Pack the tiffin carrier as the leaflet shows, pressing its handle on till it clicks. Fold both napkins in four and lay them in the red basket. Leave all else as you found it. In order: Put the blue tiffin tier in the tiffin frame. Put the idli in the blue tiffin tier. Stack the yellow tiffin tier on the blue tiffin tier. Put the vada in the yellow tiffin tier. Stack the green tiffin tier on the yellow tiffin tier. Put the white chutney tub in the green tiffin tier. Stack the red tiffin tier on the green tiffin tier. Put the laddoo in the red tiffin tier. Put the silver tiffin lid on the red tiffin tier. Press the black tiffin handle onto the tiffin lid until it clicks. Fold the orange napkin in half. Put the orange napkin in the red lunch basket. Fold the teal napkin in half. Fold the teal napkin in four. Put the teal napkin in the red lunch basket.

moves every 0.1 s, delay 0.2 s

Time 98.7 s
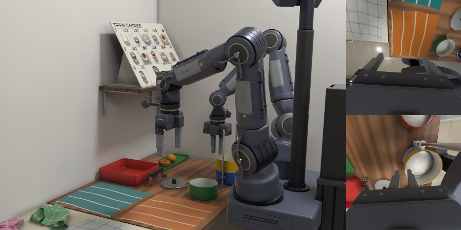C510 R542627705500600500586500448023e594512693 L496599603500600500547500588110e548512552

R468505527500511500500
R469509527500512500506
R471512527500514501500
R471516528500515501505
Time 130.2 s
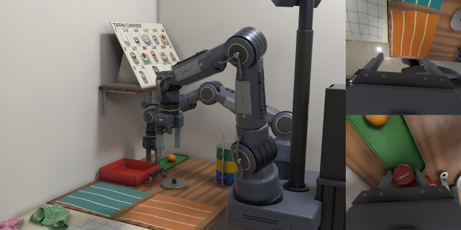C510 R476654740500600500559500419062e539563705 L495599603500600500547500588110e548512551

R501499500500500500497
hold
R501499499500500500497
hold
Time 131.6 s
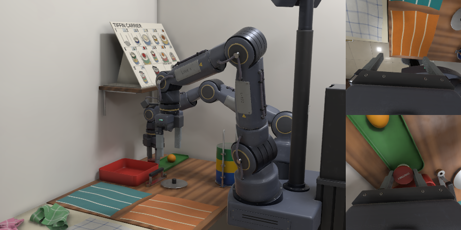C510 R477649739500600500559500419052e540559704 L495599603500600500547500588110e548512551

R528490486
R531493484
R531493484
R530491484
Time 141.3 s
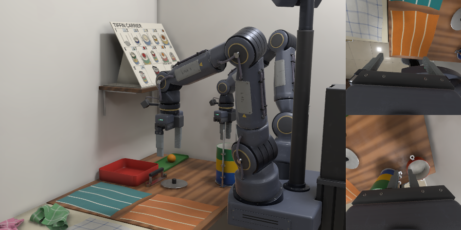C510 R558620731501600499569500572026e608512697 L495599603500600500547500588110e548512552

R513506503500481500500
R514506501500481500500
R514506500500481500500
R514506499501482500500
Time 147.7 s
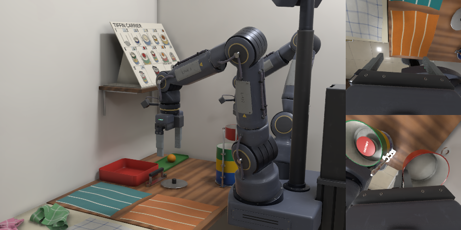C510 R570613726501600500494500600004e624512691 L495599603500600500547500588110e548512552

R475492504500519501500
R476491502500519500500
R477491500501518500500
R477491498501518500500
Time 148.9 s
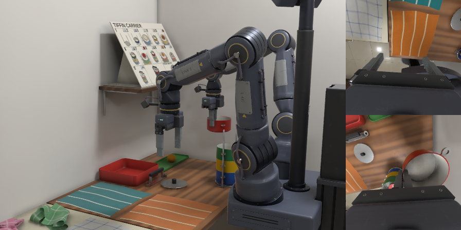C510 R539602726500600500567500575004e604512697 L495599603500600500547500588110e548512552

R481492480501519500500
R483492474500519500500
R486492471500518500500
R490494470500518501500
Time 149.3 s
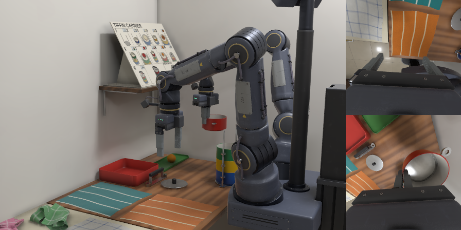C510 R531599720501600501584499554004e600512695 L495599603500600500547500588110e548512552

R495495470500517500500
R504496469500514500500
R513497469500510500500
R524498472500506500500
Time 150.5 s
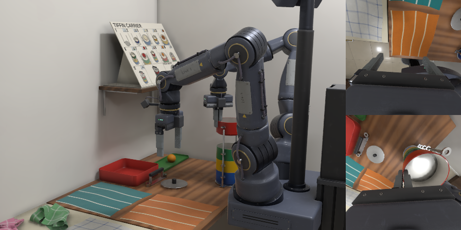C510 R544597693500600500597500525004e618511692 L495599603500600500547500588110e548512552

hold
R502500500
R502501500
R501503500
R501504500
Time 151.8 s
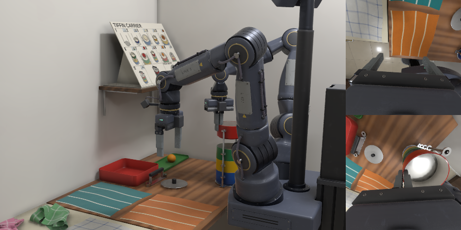C510 R545601693500600500597500525004e616511692 L495599603500600500547500588110e548512552

R501502500
hold
hold
hold
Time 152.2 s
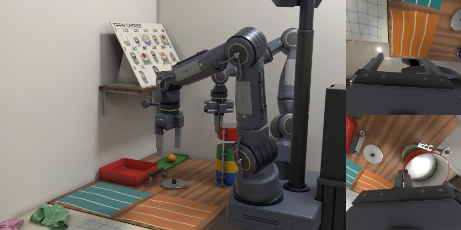C510 R545603693500600499597500525004e615511692 L495599603500600500547500588110e548512552

R501501499
R501504499
R501508500501500500500
R501510500
R501511499
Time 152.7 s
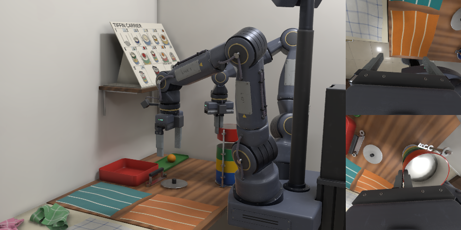C510 R545605693500600500597500525004e614511692 L495599603500600500547500588110e548512552

R501510499
R501508500
R501505500
hold
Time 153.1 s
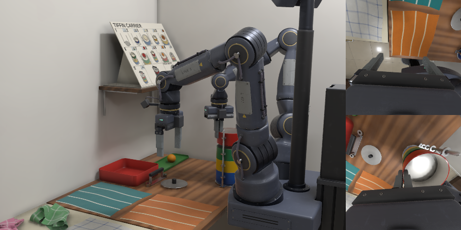C510 R545609693500600500597500525004e612511692 L495599603500600500547500588110e548512552

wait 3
R501500500
R501502500
R501503499
R501503499
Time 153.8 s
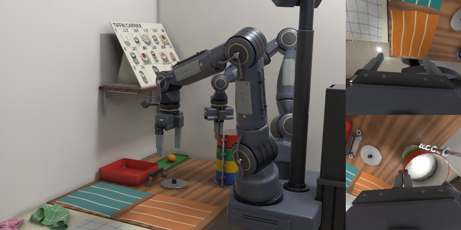C510 R545610693500600500597500525004e611511692 L495599603500600500547500588110e548512552

R501502500
R501502500
R501503500
R501503499
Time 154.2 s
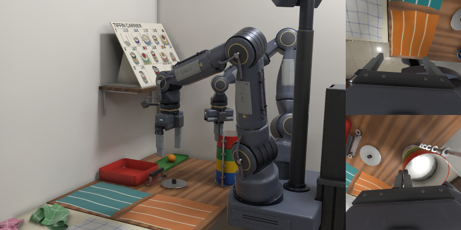C510 R545612693500600500597500525004e610511692 L495599603500600500547500588110e548512552

R501503499
R501503499
R501499500
hold
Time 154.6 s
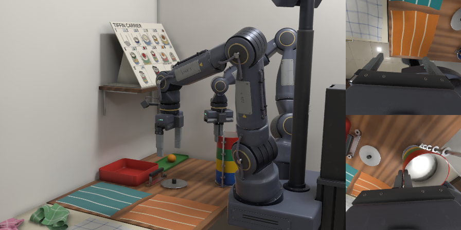C510 R545613693500600500597500525004e610511692 L495599603500600500547500588110e548512552

hold
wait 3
R501500499500499500519
hold
hold
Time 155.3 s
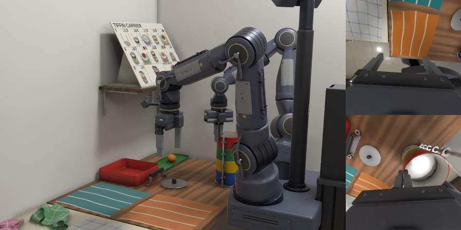C510 R545613693500600500597500526004e610511692 L495599603500600500547500588110e548512552

hold
R501499500
hold
hold
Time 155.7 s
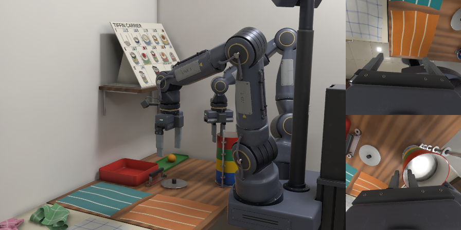C510 R545613693500600500597500526023e610511692 L495599603500600500547500588110e548512552

hold
R501494500
R501487500
R499478501
R497473504500501501506
R490479516500505501500
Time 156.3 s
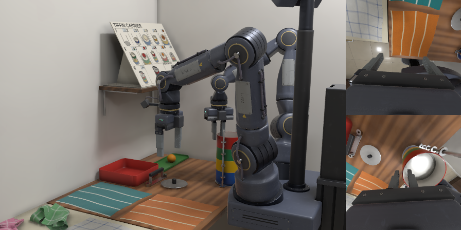C510 R544608693500600500597500526023e613511692 L495599603500600500547500588110e548512552

R483489529500510500513
R478498537500512499500
R477503539500513500505
R478509538501513500500
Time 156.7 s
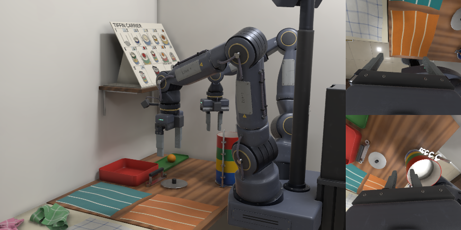C510 R538602703500600500599500515036e608511692 L495599603500600500547500588110e548512552

R479514537501512501504
R481519534500511501500
R482524532500512501503
R485528529501512500500
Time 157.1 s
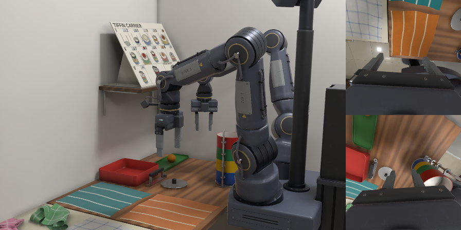C510 R529608718500600500600500498045e594513695 L495599603500600500547500588110e548512552

R486530528501511500503
R486531528500510500500
R485532528500510501503
R485531527501511501500
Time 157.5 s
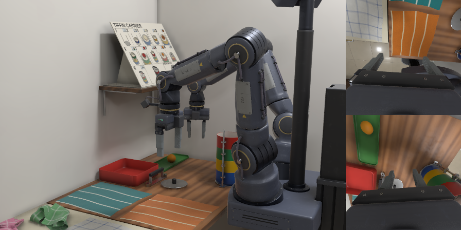C510 R522620730500600500598500482051e580519699 L495599603500600500547500588110e548512551

R486530527501511501504
R484530529500511500500
R483527530500511500500
R480524531500509501500
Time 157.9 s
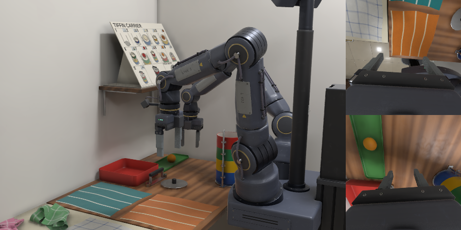C510 R516633742500600500594500467058e568528706 L495599603500600500547500588110e548512551

R477519531501507501500
R475514532501505500500
R473510532500505500503
R476507530500504501500
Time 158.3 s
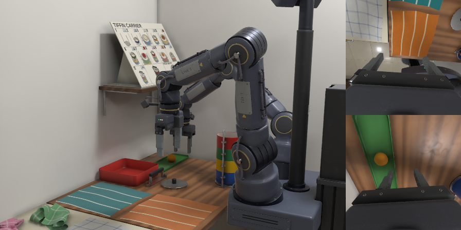C510 R506642755500600500590500456058e558542712 L495599603500600500547500588110e548512551

R480504524501503501500
R486502516501502501500
R491501510500502500500
R497500505500501500500
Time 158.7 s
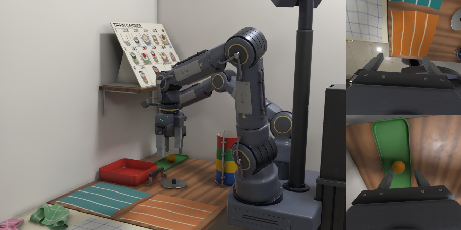C510 R498644765500600500588500452061e552554717 L495599603500600500547500588110e548512551

hold
hold
hold
R500501500
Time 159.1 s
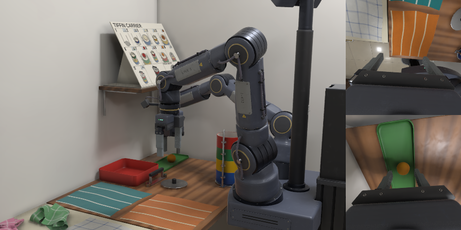C510 R497645767500600500587500451061e551557718 L495599603500600500547500588110e548512551

R500504500500500500497
R501507499
R501509499
R501512500
R500514500
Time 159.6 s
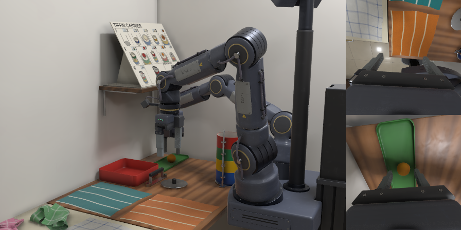C510 R497647767500600500587500452058e550558718 L495599603500600500547500588110e548512551

R501513500
R501510499
R501507499
R500504499
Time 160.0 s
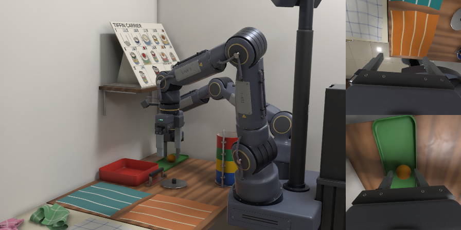C510 R496652767500600500587500451058e550561719 L495599603500600500547500588110e548512551

R500501500
hold
hold
R501499499
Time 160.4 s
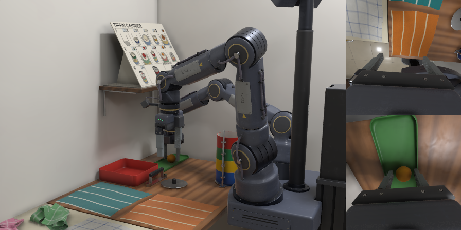C510 R496654767500600500587500451058e549562719 L495599603500600500547500588110e548512551

R501499499500500500497
hold
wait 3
R501499500500500501497
hold
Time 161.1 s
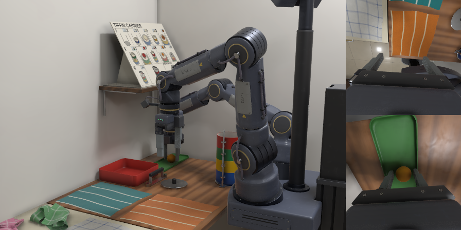C510 R496654767500600500587500451055e549562719 L495599603500600500547500588110e548512551

R501499499500500500497
hold
R500499499500500500497
R501499500
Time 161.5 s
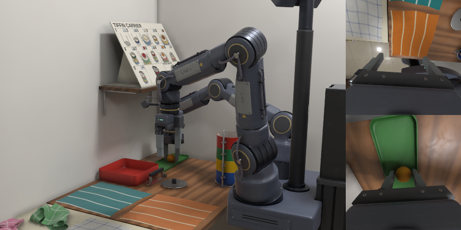C510 R496654767500600500587500452049e549562719 L495599603500600500547500588110e548512551

R501499500500500500497
hold
hold
R501499499500500500497
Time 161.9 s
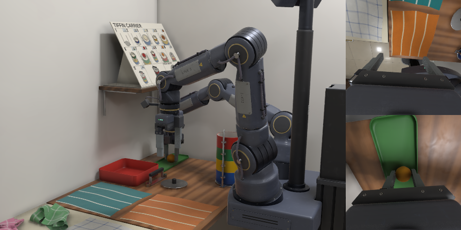C510 R496654767500600500587500452043e549562719 L495599603500600500547500588110e548512551

hold
hold
hold
R501495499
R501491499
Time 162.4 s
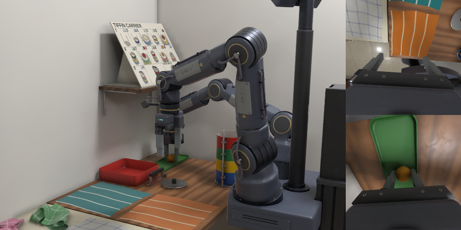C510 R496654767500600500587500452042e549562719 L495599603500600500547500588110e548512551

R501485499
R503482497
R508481491
R514484483
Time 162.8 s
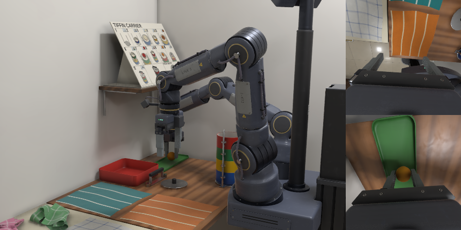C510 R497649766500600500587500452042e550558718 L495599603500600500547500588110e548512551

R517488477
R519491474
R519493473
R519492474
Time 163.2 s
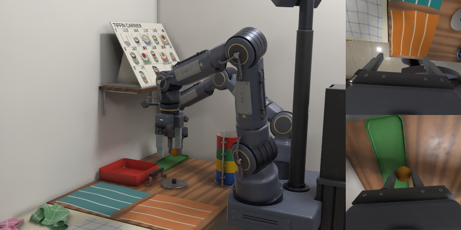C510 R503644758500600500587500452042e555546714 L495599603500600500547500588110e548512551

R519490474
R518487475
R517484476
R516482477
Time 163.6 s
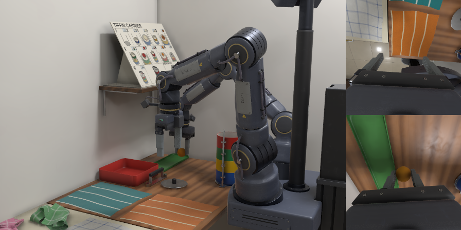C510 R510641748500600500587500452042e561536708 L495599603500600500547500588110e548512551

R514479478500499500500
R513478479
R512476480
R511475481
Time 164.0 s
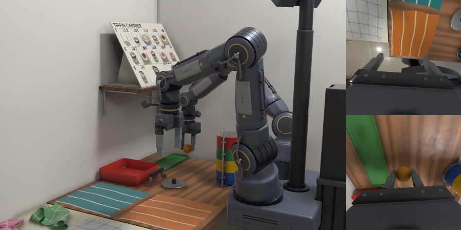C510 R516632739499600500588501452042e568526702 L495599603500600500547500588110e548512551

R511474481
R511475481
R511475482
R511474481
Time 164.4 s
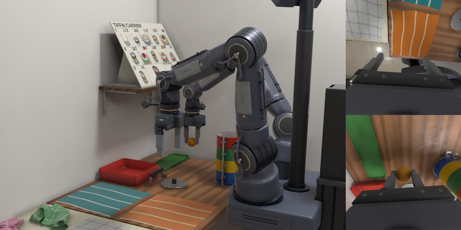C510 R520623731500600500588501452042e576519697 L495599603500600500547500588110e548512551

R511475481
R511475481
R512476481
R513475480
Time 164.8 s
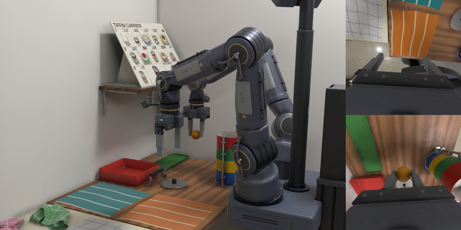C510 R524612723500600500588501452042e586514693 L495599603500600500547500588110e548512551

R515477480
R517481480
R521485480
R523488480
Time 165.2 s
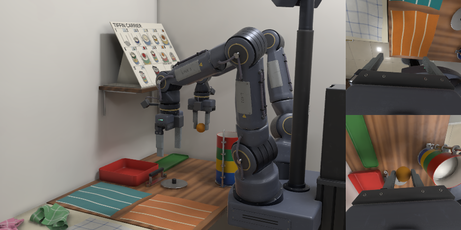C510 R530603715500600500588501452042e597511690 L495599603500600500547500588110e548512552

R525492481
R527496481
R529498481
R529499481
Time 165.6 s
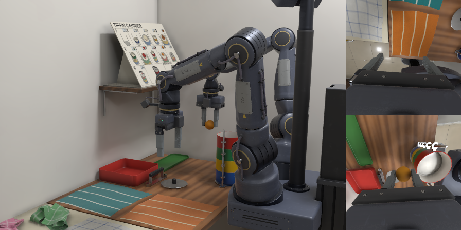C510 R540600707499600500588501452042e610510690 L495599603500600500547500588110e548512552

R528499481
R528500482
R526504484
R523509485
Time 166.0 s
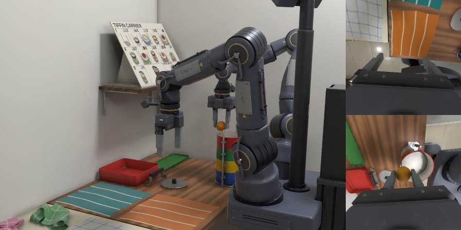C510 R551600700499600500588501452042e624512692 L495599603500600500547500588110e548512552

R514517490
R506523495
R501524499
R501520500
